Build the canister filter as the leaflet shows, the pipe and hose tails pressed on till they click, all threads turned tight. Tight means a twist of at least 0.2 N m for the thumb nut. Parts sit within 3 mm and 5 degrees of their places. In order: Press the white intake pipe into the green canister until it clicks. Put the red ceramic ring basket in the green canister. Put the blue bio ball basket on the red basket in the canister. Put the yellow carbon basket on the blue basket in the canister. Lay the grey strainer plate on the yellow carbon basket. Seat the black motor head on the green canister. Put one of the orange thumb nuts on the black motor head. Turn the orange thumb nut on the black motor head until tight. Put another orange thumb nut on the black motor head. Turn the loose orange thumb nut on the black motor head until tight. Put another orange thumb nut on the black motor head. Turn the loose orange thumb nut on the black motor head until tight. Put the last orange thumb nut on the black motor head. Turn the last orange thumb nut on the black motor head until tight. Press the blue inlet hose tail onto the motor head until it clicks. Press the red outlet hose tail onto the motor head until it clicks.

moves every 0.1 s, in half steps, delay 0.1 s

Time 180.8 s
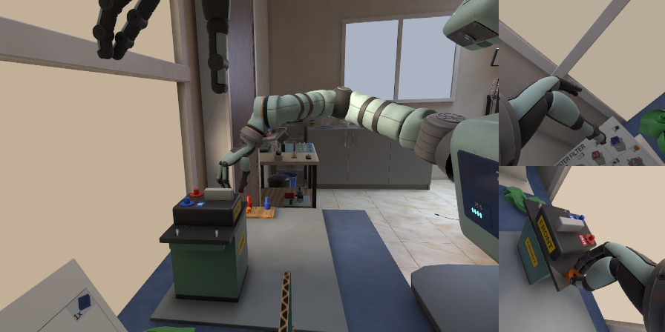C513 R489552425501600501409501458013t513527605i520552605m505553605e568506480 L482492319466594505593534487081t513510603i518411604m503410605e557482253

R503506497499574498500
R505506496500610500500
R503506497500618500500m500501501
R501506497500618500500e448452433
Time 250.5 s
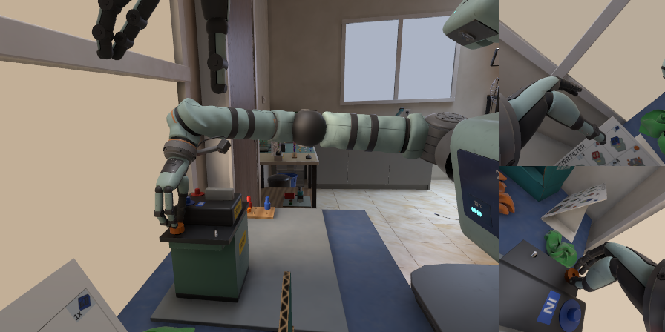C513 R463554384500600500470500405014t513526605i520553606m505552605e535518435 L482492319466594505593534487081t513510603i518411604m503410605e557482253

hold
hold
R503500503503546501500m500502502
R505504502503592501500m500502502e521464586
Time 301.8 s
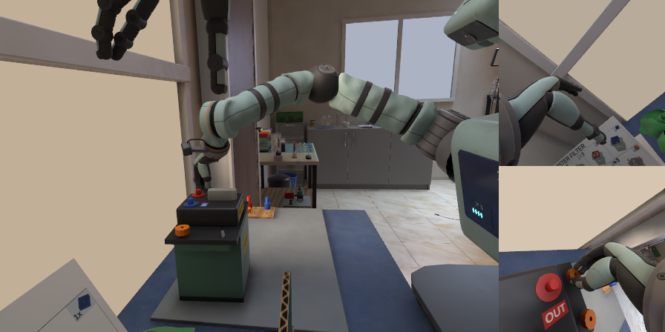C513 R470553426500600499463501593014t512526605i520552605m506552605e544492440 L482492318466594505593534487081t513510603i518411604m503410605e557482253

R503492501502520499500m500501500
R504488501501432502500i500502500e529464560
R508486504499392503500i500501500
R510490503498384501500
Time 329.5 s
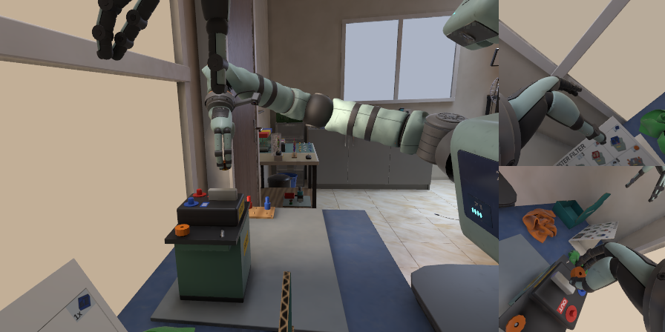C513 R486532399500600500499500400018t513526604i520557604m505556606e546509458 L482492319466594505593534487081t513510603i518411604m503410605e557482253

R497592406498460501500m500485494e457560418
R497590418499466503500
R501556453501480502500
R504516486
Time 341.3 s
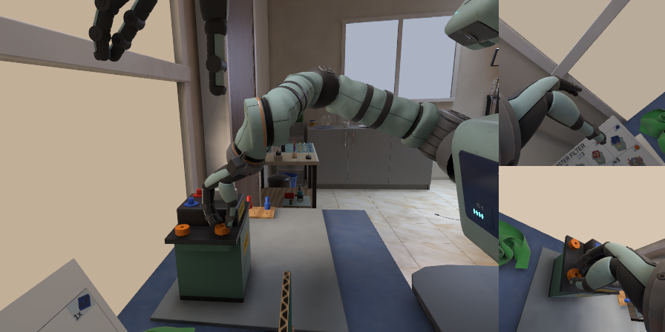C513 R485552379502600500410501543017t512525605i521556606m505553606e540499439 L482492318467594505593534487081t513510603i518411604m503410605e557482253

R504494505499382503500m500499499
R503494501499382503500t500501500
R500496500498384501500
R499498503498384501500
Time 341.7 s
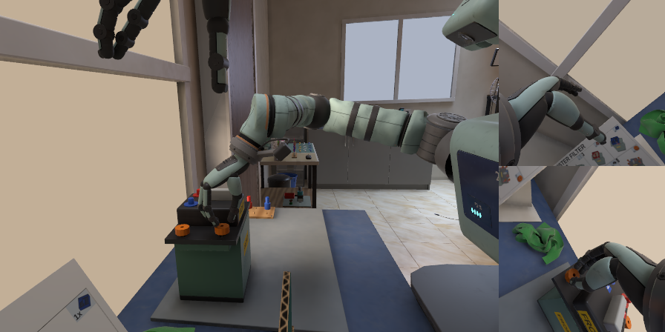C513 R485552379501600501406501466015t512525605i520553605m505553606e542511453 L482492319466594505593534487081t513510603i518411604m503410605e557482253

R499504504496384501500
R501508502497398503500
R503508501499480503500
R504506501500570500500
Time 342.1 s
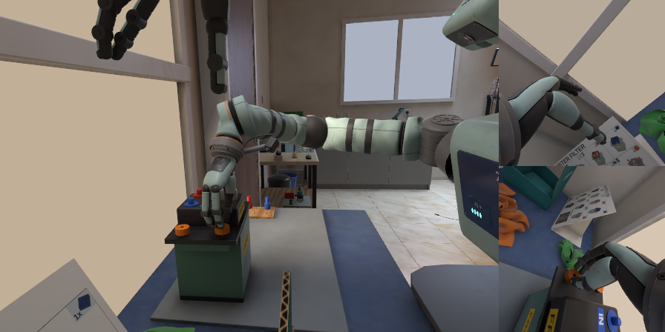C513 R485553380501600500462500408014t512526605i520553605m505552605e541524453 L482492319466594505593534487081t513510603i518411604m503410605e557482253

R504504501502610499500m500501501
R504504501502616499500m500501501
R504506501500618500500
R503506501500618500500
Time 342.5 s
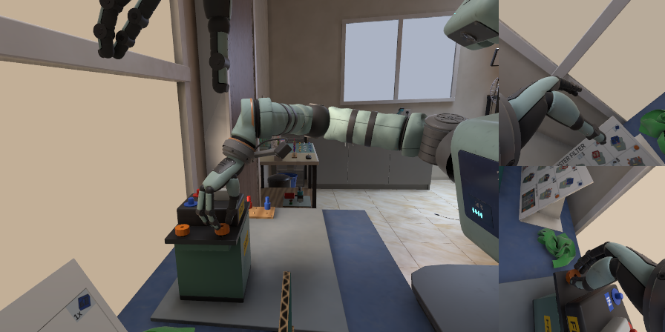C513 R485553379501600500413501451015t512526605i520553605m505553605e543513455 L483491319466594505593534487081t513510603i518411604m503410605e557482253

R503506501502618499500m500499501
R504506501503618501500
R504502499503618501500
R504498499503602501500m500500502
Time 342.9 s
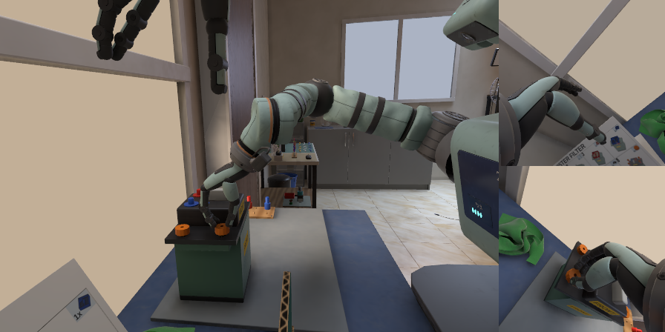C513 R485553379501600500407501537014t512526605i520553605m505553604e540499437 L482492319466594505593534487081t513510603i518411604m503410605e557482253

R504494499501520502500m500499502
R503490501499432503500
R503490508499392503500
R503492509497384503500
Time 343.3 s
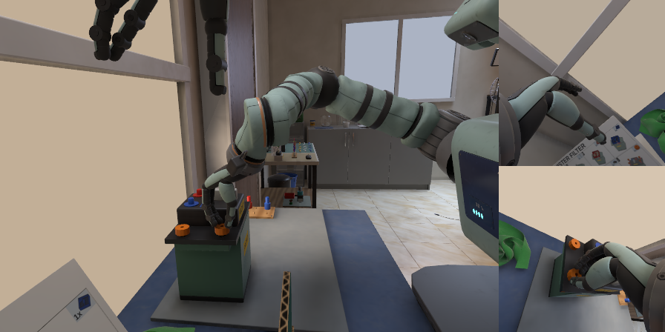C513 R485553378502600500415501552014t512526605i520553605m505553606e540496432 L482492318467594505593534487081t513510603i518411604m503410605e557482253

R504494505497382503500m500500499
R503494501499382503500
R501496502499382503500
R499498503498384501500
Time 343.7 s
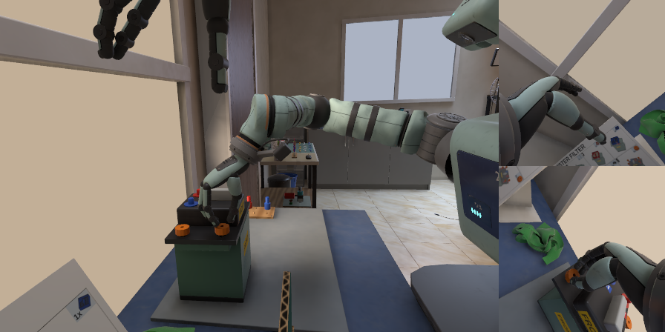C513 R485552379501600500406501467014t512526605i520553605m505552605e542511453 L482492319466594505593534487081t513510603i518411604m503410605e557482253

R499504503498384501500
R501508502497398503500
R503508501499482503500
R504506501500570500500
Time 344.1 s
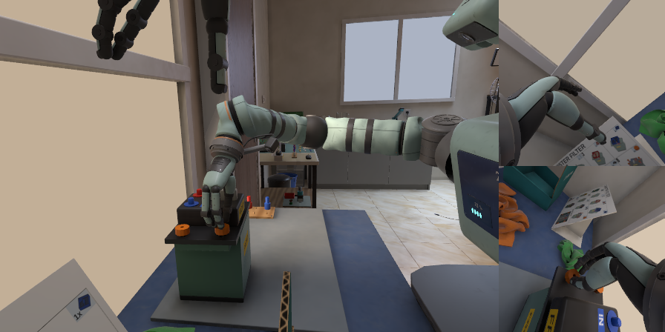C513 R485553380501600500462500408014t512526605i520553605m505552605e541524453 L482492319466594505593534487081t513510603i518411604m503410605e557482253

R504504501502608499500m500501501
R504504501502616499500t501500500m500501501
R504506501500618500500
R503506501501618502500m500500501
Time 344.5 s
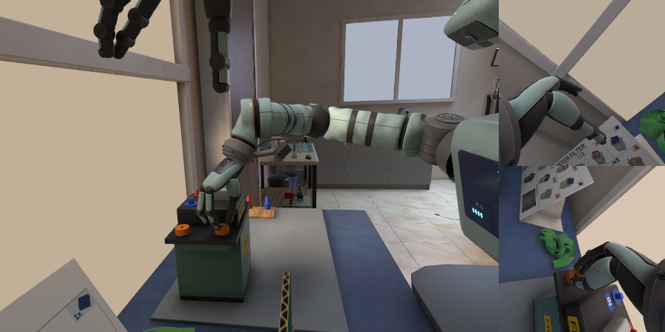C513 R485553379501600500413501451014t512526605i520553605m505553605e543513454 L483491319466594505593534487081t513510603i518411604m503410605e557482253

R503506501503618501500
R503504501502618499500m501500502
R504502501503618501500
R504498501503602503500m500501503
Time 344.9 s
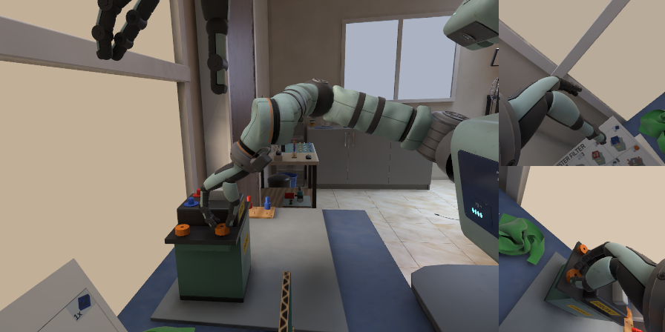C513 R485553379502600499407502537014t513526605i520553605m505552604e540499437 L482492319466594505593534487081t513510603i518411604m503410605e557482253

R504494501501520502500m500501503
R503490501499432503500
R503490508499392503500
R503492508499384503500
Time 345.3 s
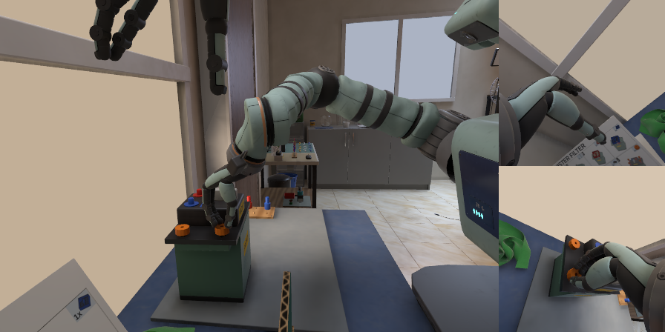C513 R485552378502600500415501552014t513526605i520553605m506553607e540496432 L482492318466594505593534487081t513510603i518411604m503410605e557482253

R502494506497382503500m500499499
R501496502497382503500m500499498
R501496502499384503500
R501496504499384503500
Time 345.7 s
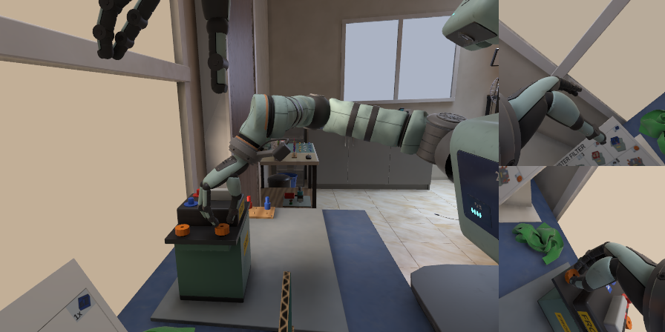C513 R485552379501600501410502457014t513526605i520553605m506552606e543514455 L482492319466594505593534487081t513510603i518411604m503410605e557482253

R501504504498382501500
R501510502496390501500
R500506500496432501500
R502500499499476503500
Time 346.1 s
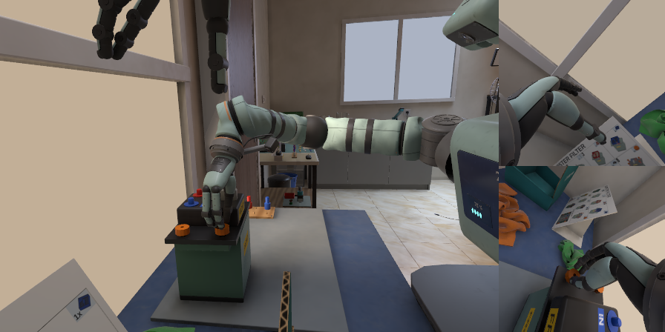C513 R485553380501600500464500407014t513526605i520553605m506552605e541524453 L482492319466594505593534487081t513510603i518411604m503410605e557482253

Rm500502501
hold
R504500501500508500500
R504502501502548499500m500502501
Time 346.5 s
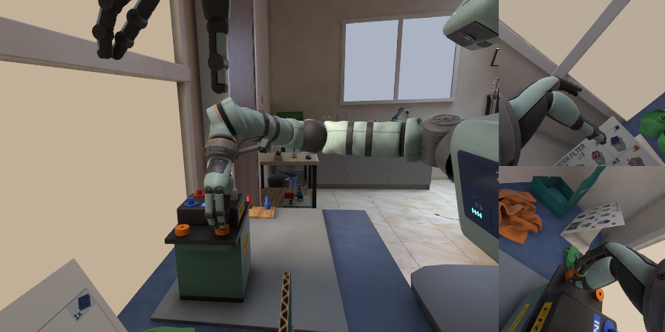C513 R485553380500600499474499404013t513526605i520553605m505551605e540525452 L482492319466594505593534487081t513510603i518411604m503410605e557482253

R505504502502594499500m500503501
R505504502502614499500m500503502
R504504501500616500500
R502506499500616500500
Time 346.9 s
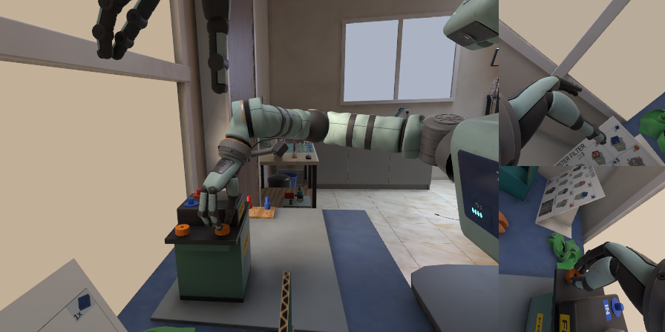C513 R485553379500600501425501434014t513526605i520553605m505553604e543517456 L482492319466594505593534487081t513510603i518411604m503410605e557482253

R502506499499618498500
R502506499500618500500
R502506499502618499500
R504504501502618499500
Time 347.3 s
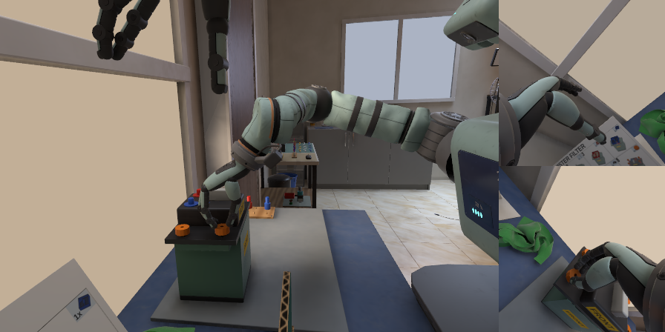C513 R485553379501600499401501516014t513526605i520553605m505553604e541502443 L482492319466594505593534487081t513510603i518411604m503410605e557482253

R504500499501602502500m500501503
R502494499501518502500
R503490501500430500500
R504490505498392501500
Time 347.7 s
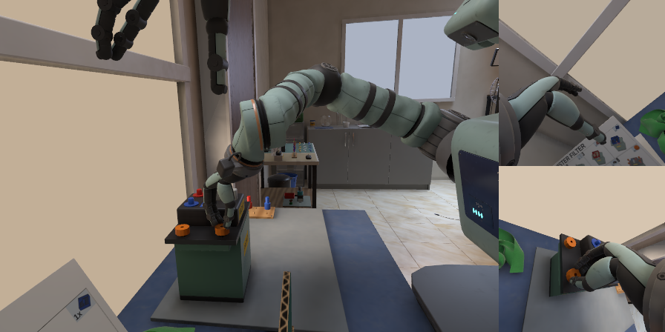C513 R485553379500600500426500567015t513526605i520553605m505554606e540494427 L482492318466594505593534487081t513510603i518411604m503410605e557482253

R504492507496384501500
R504494505498382501500m500499499
R503496503499382503500m500499498
R501496502499382503500
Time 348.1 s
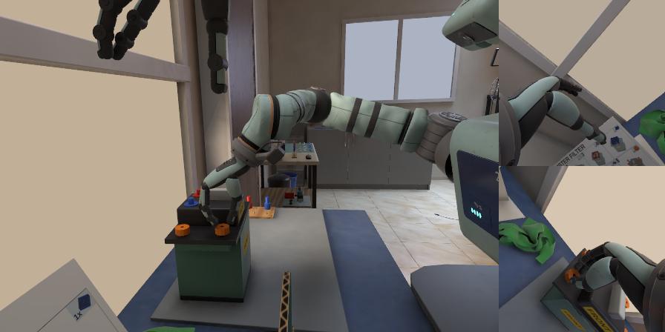C513 R485552379502600500401502488015t513526605i520553605m505554607e542507449 L482492319466594505593534486081t513510603i518411604m503410605e557482253

R499496504498382501500
R499504504498384501500
R501510502496400501500
R503508501496482501500
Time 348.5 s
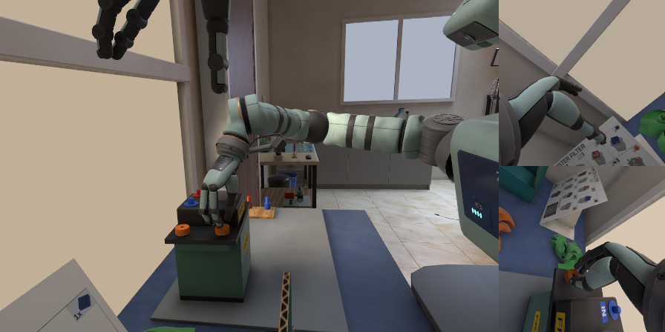C513 R485553380501600501446501416014t513526605i520553605m505553605e542521455 L482492319466594505593534487081t513510603i518411604m503410605e557482253

R504504501500568500500
R504504501502608499500
R504504501502616499500
R503504501500618500500e491442461
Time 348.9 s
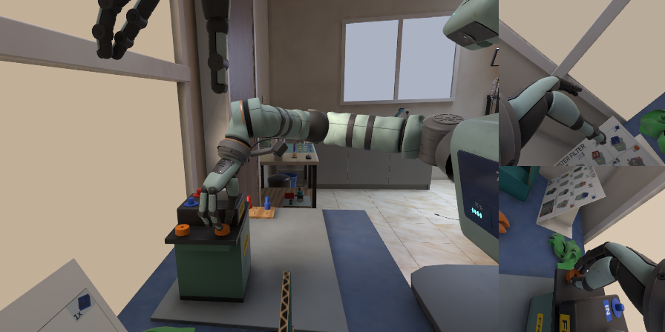C513 R485553379501600500425501433014t513526605i520553605m505553604e543517456 L482491319466594505593534487081t513510603i518411604m503410605e557482253

R501506502501620502500m500500502
R502506499501620502500
R502504499503618501500
R503502501502618499500
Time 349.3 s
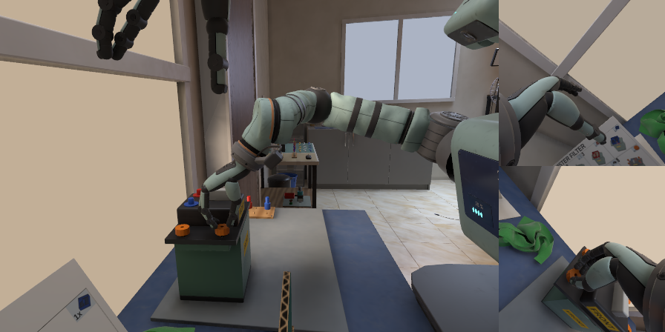C513 R485554379501600499401501516014t513526605i520553605m505552604e540503443 L482492319466594505593534487081t513510603i518411604m503410605e557482253

R503500501501602502500m501502503
R503494501501520502500i500499500
R503488501501432502500
R503490508499392503500
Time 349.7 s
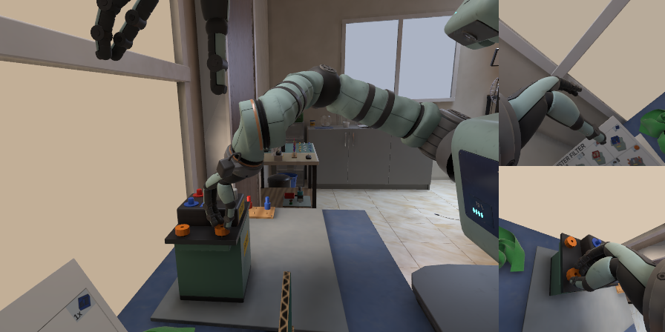C513 R485553379502600500426501567014t513526605i520554605m505552606e540495427 L482492318467594505593534487081t513510603i518411604m503410605e557482253

R503492508497384503500m500501500
R504494505497382503500m500500499
R503496503499382503500m499499498
R501496502499382503500
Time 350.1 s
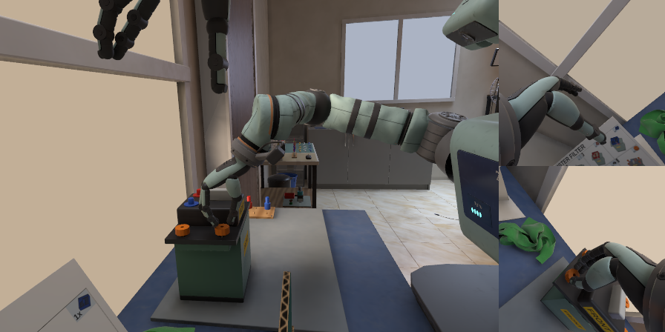C513 R485552379502600500401502488014t513526605i520552605m506553607e541508449 L482492319466594505593534486081t513510603i518411604m503410605e557482253

R499496503497384503500
R499502504496384501500
R501508504498400501500
R502508499499482503500
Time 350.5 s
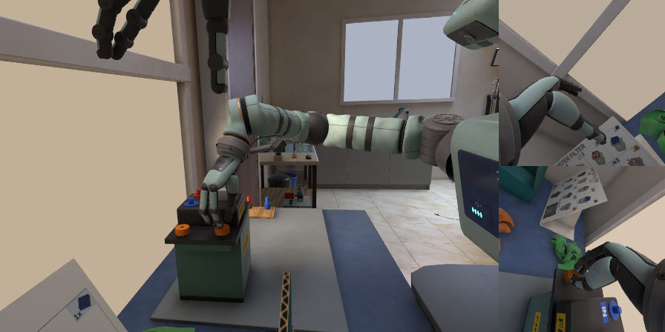C513 R485553380501600501446501416014t513526605i520552605m505552605e542522455 L482492319466594505593534487081t513510603i518411604m503410605e557482253

R504506499501568502500
R504504501502608499500
R504504501500616500500m501502502
R503504501500618500500
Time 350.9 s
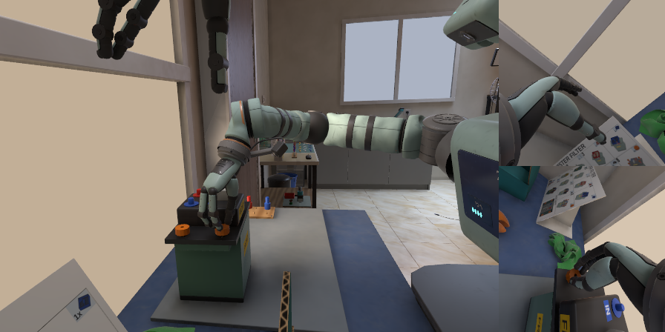C513 R485554379501600500425501433014t513526605i520552605m505552604e543518456 L483491319466594505593534487081t513510603i518411604m503410605e557482253

R503504501500618500500
R502504499501618502500
R502504499503620501500m500501502
R504502499502618499500m500502503
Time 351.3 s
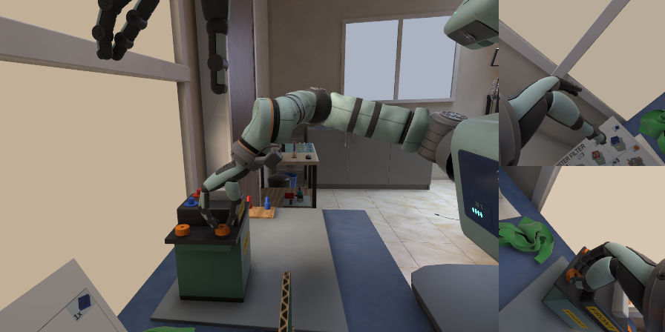C513 R485554379501600499401501516014t513526605i520552605m506552604e540503444 L482492319467594505593534487081t513510603i518411604m503410605e557482253

R504498499503602501500
R503494501501520504500
R503490503499432503500m500502502
R503490508498392501500
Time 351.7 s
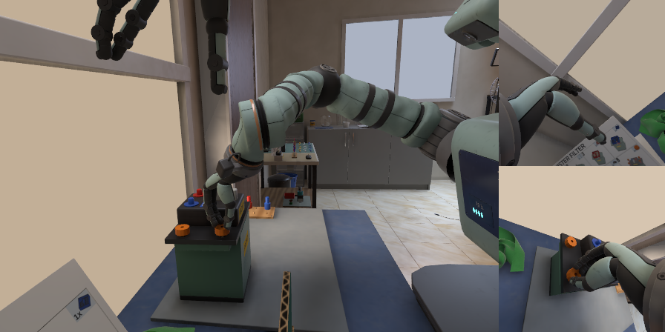C513 R485553378501600500426501567014t513526605i520553605m505553606e540495427 L482492318466594505593534487081t513510603i518411604m503410605e557482253

R503492509499384503500m500501500
R504494505497382503500m500499499
R503496501497382503500m500499498
R501496502499382503500
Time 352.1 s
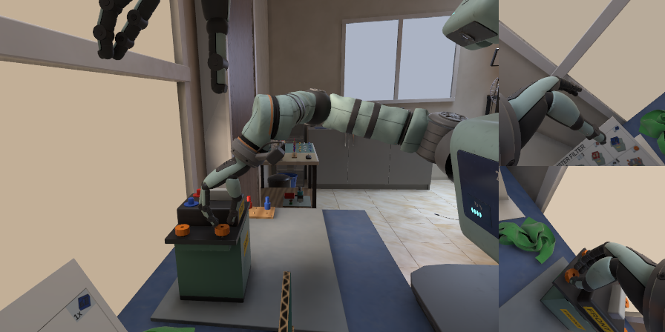C513 R485552379502600500401502488015t513526605i520553605m506554607e541508449 L482492319466594505593534486081t513510603i518411604m503410605e557482253

R501498504499384503500
R501504504496384501500
R501508502496398501500
R500508500499480503500
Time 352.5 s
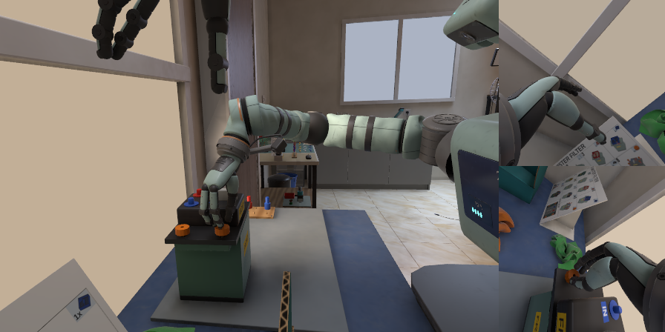C513 R485553380501600501446501416014t513526605i520553605m506553605e542522455 L482492319466594505593534487081t513510603i518411604m503410605e557482253

R504506499503570501500
R506504500502610499500m500501501
R504504501500616500500
R503504501500618500500m500500502
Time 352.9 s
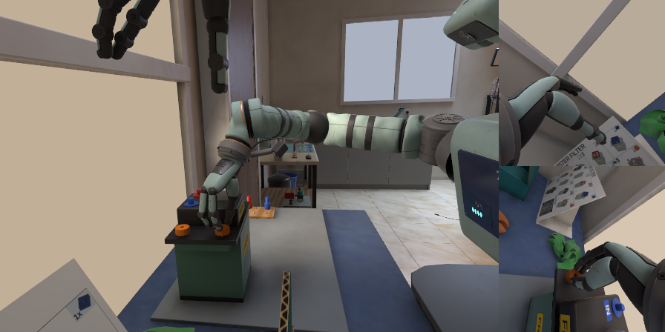C513 R485554379501600500425501434014t513526605i520552605m506553604e543518456 L483491318466594505593534487081t513510603i518411604m503410605e557482253

R503504501500618500500
R503504501501618502500
R502506499503618501500
R502506499502618499500
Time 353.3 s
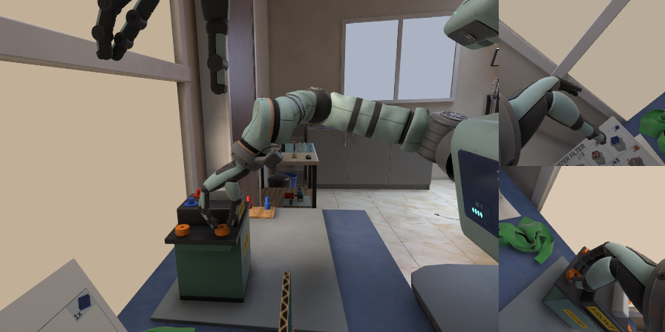C513 R485554379501600499401501516014t513526605i520552605m505552604e540503444 L482492319467594505593534487081t513510603i518411604m503410605e557482253

R504504499503610501500
R504504499501568504500m500502503
R503504501501524502500
hold
